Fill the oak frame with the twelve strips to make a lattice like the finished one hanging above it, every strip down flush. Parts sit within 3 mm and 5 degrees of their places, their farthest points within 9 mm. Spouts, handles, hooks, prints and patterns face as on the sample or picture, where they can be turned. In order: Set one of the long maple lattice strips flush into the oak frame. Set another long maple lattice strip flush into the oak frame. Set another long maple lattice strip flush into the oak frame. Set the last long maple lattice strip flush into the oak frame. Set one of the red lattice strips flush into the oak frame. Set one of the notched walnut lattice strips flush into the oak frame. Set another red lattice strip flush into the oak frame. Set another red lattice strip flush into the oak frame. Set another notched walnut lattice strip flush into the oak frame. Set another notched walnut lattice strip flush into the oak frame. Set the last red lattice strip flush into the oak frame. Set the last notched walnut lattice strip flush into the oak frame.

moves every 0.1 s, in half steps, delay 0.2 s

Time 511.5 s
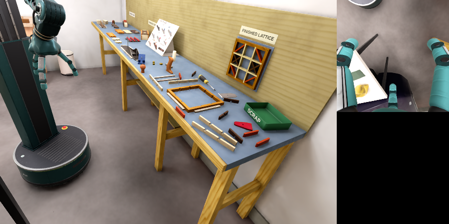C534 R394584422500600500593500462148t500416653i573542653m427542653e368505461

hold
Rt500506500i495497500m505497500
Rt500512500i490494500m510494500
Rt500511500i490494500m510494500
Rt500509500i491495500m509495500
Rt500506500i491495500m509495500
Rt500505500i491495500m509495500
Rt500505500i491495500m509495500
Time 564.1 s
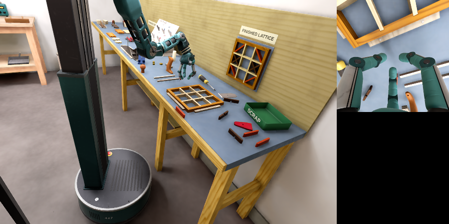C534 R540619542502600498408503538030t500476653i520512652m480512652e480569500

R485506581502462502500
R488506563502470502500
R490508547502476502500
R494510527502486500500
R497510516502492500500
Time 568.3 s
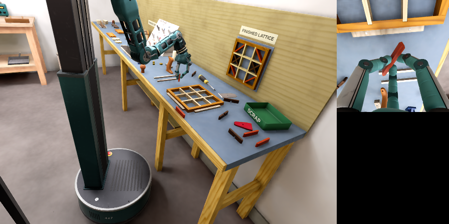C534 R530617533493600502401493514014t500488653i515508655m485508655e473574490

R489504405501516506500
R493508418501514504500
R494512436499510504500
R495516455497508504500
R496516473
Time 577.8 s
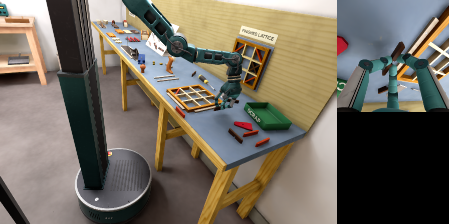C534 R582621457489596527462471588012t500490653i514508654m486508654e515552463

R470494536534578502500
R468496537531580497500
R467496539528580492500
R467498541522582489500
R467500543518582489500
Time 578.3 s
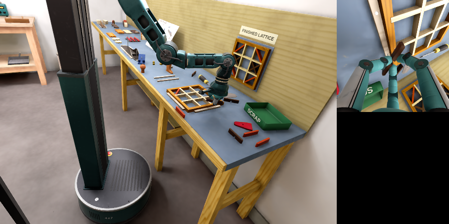C534 R574618467519582554527443578012t500490653i514508654m486508654e505561460

R467498543514584488500
R468498545510584489500
R470498546506586491500
R470498546503586494500
R472500546502586498500
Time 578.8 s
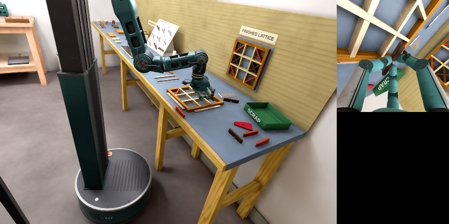C534 R566618478562572531564430532012t500490653i514508654m486508654e479576467

R474500546502586502500
R474500546503586507500
R474500544505586509500
R475500542508586513500
R477500543512586516500
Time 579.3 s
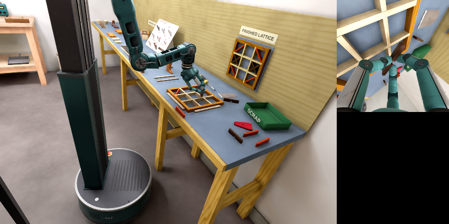C534 R559617490565573478569431476012t500490653i514508654m486508654e472577475

R477498543516584517500
R477500541522582516500
R478502537526582512500
R476502535531582511500
R476502535535578508500
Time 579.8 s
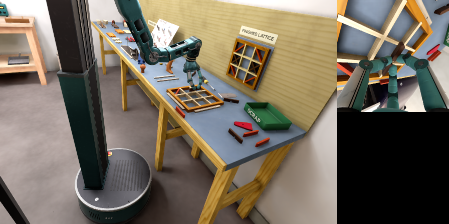C534 R552618501525585453537447424012t500490653i514508654m486508654e485572485

R479504529534570502500
R480508523533558499500
R483510517529544497500
R488510512523532496500
R493510507519520495500
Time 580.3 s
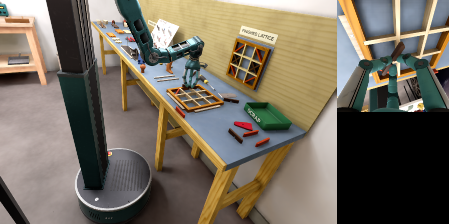C534 R545620509496597475483475405012t500490653i514508654m486508654e485572482

R497510504513510496500
R500510500507502497500
R500508500
hold
hold
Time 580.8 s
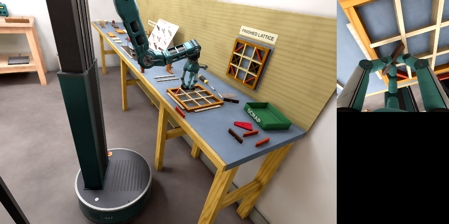C534 R544622511497599488470487406012t500490653i514508654m486508654e480575478

hold
R500502498504500501500
R502506498506500499500
R502508498
R500508498502500500500
R500508500
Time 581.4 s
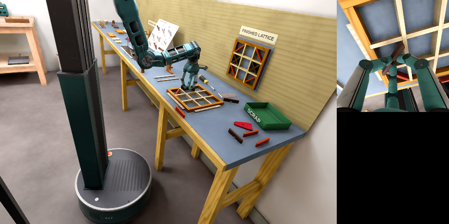C534 R544623511497599490470490405012t500490653i514508654m486508654e479575478

R500510500
R498510500
R498510500
hold
hold
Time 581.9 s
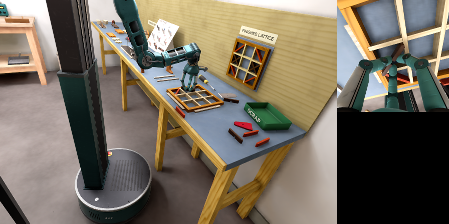C534 R544625511497600491470491405012t500490653i514508654m486508654e479575477

hold
R498500498t500506497i498499499m502499499
R498498498t500501500i499500500m501500500
R498498498t500499500i501500500m499500500
R498496498t500499500i501501500m499501500
R498490498498500500500t500499499i502501499m498501499
R498484500t500498499i503501500m497502500
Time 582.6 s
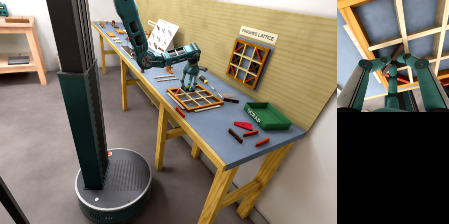C534 R544625511497600491470491405015t500487654i516509655m485509654e479575477

R501480504507500497500t500492498i506503499m494503499
R503484509517500495500t500489498i505503499
R504492511523500494500t500492500i503502499m497502499
R504498513521500493500t500497500i501500499
R503508509513500496500
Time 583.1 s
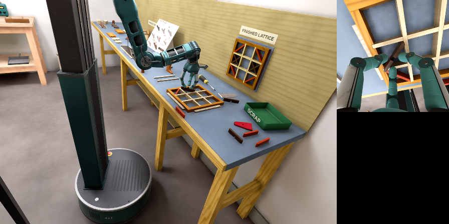C534 R544622512500600498470498405030t500477652i521512653m480512653e478576476

R499518504t500501500
R500522500m501500500
R498524500500500500500
R496524499
R496524499
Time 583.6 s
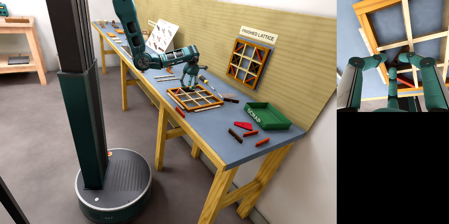C534 R545624514502600506470507405030t500477652i520512652m479512653e476576475

R496520499
Ri500500501
hold
hold
R495496491500504502500m498501502
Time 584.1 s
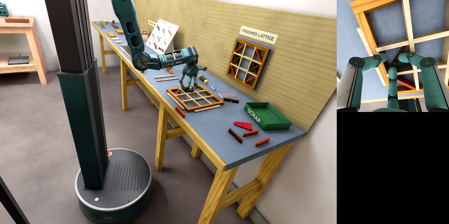C534 R544626513503600507470507405029t500477652i520512652m481511651e475576475

R491476478500508502500i500500502
R490466452500516500500i500500501
R482472424498526500500m500500499
R473484402498534502500i500500499
R469490390496540501500
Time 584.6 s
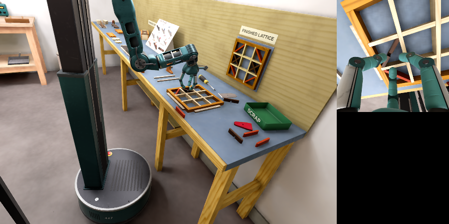C534 R543621506503600506461506408031t500477652i520512653m479512653e472578473

R470494386495542503500
R472498386495542503500
R472500384495542503500
R472502386495540503500
R475504395495538503500
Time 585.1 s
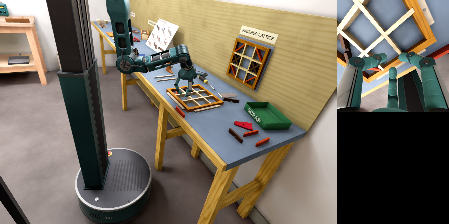C534 R535619476502600503430504428030t500477652i520512652m480512652e459580468

R476506409495532503500
R483506428498526502500
R489508445498520502500
R493512466498512502500
R497512483498506502500
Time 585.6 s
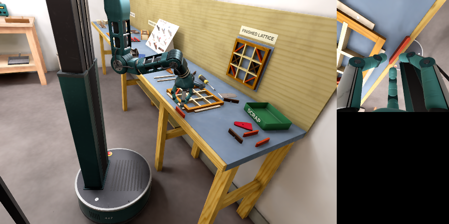C534 R529620452501600501412501452030t500477652i520512652m480512652e454580467

R499508494
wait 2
R500500500
R500502500
R500508500
R498518500500498498500
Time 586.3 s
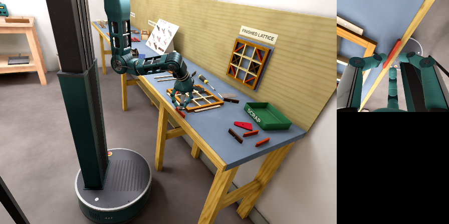C534 R528622449500600500410500456030t500477652i520512652m480512652e454580467

R498524502
R500526502
R500522500
R500516500
hold
